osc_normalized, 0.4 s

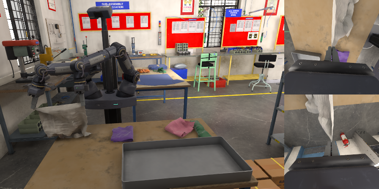R 527 -395 273, 12 -34 -93, 99 3 12, 2. L 526 -110 273, 13 4 -99, -99 -1 -13, 2. Base. Camera 1581 164 665, -95 7 -32, 9 100 -3

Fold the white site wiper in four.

[0.257, -0.010, -0.209, -0.008, -0.084, 0.001, 1.00, 0.257, -0.012, -0.211, 0.009, -0.087, 0.001, 1.00, 0.000, 0.000, 0.000]
